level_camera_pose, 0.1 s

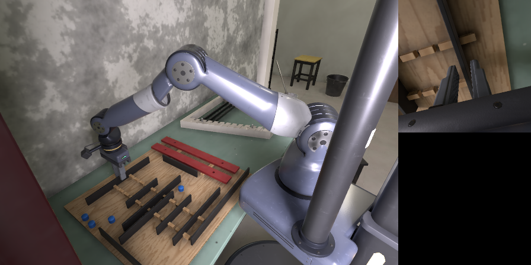R -306 571 638, 0 100 0, -80 0 60, 20. Base. Camera 615, -1 53 85, 100 3 0
R424643410500600500420500560020 B500500500

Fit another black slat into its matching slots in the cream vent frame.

R424645410500600500420500560020
